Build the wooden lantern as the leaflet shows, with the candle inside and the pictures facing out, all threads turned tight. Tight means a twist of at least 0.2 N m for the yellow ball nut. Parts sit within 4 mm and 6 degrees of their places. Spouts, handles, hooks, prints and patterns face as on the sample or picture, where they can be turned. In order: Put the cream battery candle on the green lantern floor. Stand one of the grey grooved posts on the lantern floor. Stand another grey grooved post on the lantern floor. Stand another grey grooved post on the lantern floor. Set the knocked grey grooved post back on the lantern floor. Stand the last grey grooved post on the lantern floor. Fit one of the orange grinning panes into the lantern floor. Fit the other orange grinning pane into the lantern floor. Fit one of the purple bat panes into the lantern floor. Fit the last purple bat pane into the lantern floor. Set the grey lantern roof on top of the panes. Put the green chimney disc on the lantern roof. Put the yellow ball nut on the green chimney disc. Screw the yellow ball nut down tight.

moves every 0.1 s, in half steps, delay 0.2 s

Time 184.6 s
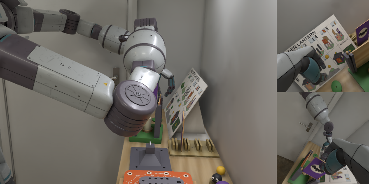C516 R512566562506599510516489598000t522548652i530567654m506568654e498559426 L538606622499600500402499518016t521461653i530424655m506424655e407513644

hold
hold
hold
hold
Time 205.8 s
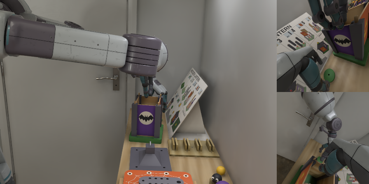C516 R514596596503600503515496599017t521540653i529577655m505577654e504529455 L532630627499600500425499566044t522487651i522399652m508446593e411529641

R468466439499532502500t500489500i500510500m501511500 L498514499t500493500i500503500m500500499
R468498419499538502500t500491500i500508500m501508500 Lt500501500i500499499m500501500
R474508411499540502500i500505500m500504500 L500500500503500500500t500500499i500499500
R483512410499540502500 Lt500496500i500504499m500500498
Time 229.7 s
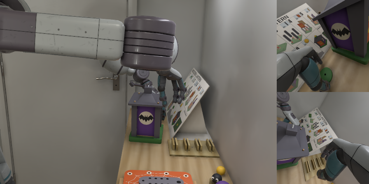C516 R538589537508599491577500564050t521523653i530593655m505593654e508516410 L528641627500600499416501554049t521489654i521394654m509446592e410533640

L501518498
L500514500
hold
Lt500498500
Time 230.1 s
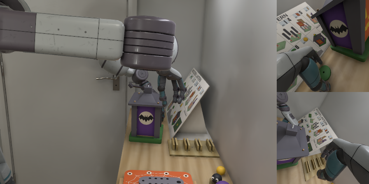C516 R538588537508599491577499564050t521523653i530593655m505593654e508516410 L528643628500600499416501554051t521491653i521394654m509446592e410534640

L499514502
hold
Lt500498500i500502499
L499516502500500497500t500496498i500506494
L499520502t501494495i501506492
L499522502t501493492
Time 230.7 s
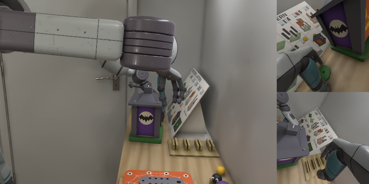C516 R538589537508599491577500564050t521523653i530593655m505593654e508516410 L528643628499600499416500554050t521491653i521394654m509446592e410534640

L500522500t500493500i500502501
Lt500491501i500507499m500500497
Lt501496498i500500499m500500501
Lt504496495m500500501
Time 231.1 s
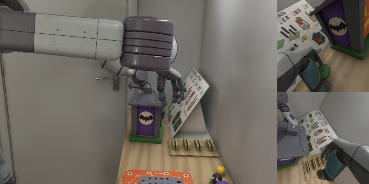C516 R538589537508599491577500564050t521523653i530593655m505593654e508516410 L527645629498600500416499554043t522487647i522401647m509446592e411534640

Lt500495495
Lt500496496i500500497
L501514496t500495492i501503492
L500516497t500498500i500501500
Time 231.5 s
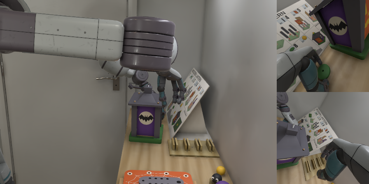C516 R538589537508599491577500564050t521523653i530593655m505593654e508516410 L527645628499600500416499554039t523483645i522403646m509446593e411534640

L501516498t501494499i500505499m500500497
L500514500t501493499i501506499m500501496
Lt501495498i501503498m500500496
Lm500500496
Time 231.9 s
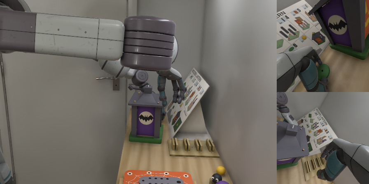C516 R538588537508599491577499564050t521523653i530593655m505593654e508516410 L528646628500600499416500554033t523479640i523406642m509446591e411536640

hold
hold
L498514499
L498516499
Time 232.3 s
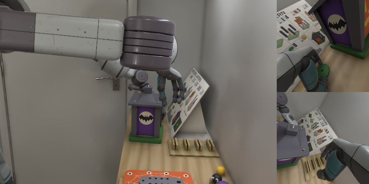C516 R538589537508599491577500564050t521523653i530593655m505593654e508516410 L528647628500600499416501554032t523479638i524407641m509446586e410536640

L500518500t501496500m500500499
Li500502499
hold
L501518498m500499499
hold
Lt501495499i500502499
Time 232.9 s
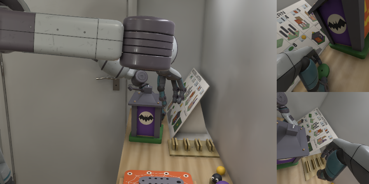C516 R538589537508599491577500564050t521523653i530593655m505593654e508516410 L527647628500600499416501554032t523479638i524407640m509446585e410536640

hold
hold
L500508500
L500502500500500500500
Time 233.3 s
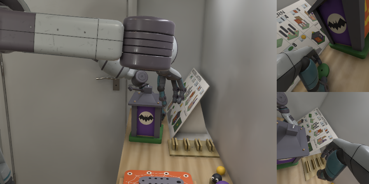C516 R538589537508599491577500564050t521523653i530593655m505593654e508516410 L528647628500600499416501554032t523478637i524407638m509445585e411536640

L500498500
L500492500
L500486500i500504499
L500484500t500498499
